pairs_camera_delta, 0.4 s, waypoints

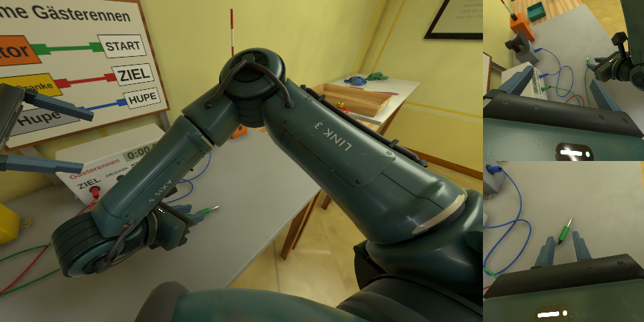R -120 130 404, 37 12 92, 86 32 -39, 35. L -295 -40 294, 65 19 73, 27 85 -45, 110. Base. Camera 397, 0 -78 -62

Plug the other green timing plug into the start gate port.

R: position x=+13 y=+7 z=+37 rotation rx=-0.1 ry=+0.5 rz=+0.3 | L: position x=+0 y=+0 z=+0 | base forward=+0 left=+0 turn_left=+0.0
